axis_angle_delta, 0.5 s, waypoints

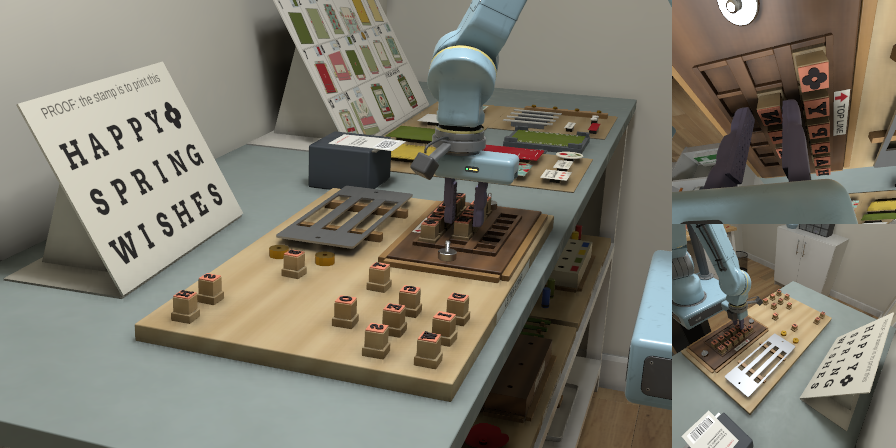R 437 0 891, 0 0 -100, 100 -1 0, 27. Camera 135 1246 1287, 34 -89 -31, -93 -36 2

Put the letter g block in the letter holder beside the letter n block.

position: 0.2 19.9 1.1; rotation: -0.15 -0.51 0.85 0.1; gripper: 3.2
